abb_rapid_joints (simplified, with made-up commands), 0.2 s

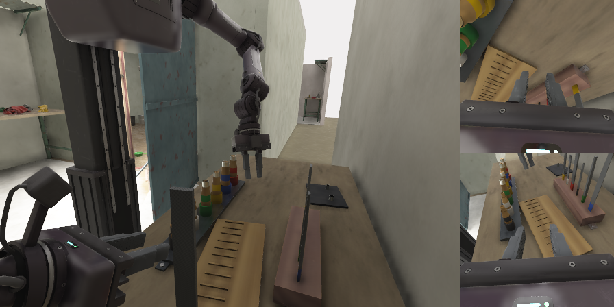R joints 31 75 -97 82 2 59 29, 305 -294 161, 16 91 -37, 98 -18 0, 38. L joints 56 53 -109 110 -26 -29 -107, 353 125 125, 22 -29 -93, 80 60 0, 27. Torso joints 932. Base. Camera 505 -512 379, -33 90 -28, 94 34 2
T_ROB_R: MoveAbsJ [30.8,74.8,-96.5,82.2,2.1,58.6,29.0], v10, fine, tool0;
T_ROB_R: g_MoveTo 37.6;
T_ROB_L: MoveAbsJ [56.3,53.3,-108.8,110.5,-26.0,-29.4,-107.4], v10, fine, tool0;
T_ROB_L: g_MoveTo 26.7;
Set_torso [931.7];
Set_base [0.0,0.0,0.0];

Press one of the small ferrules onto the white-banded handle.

T_ROB_L: MoveAbsJ [56.4,53.2,-106.4,103.0,-26.3,-24.7,-104.6], v300, fine, tool0;
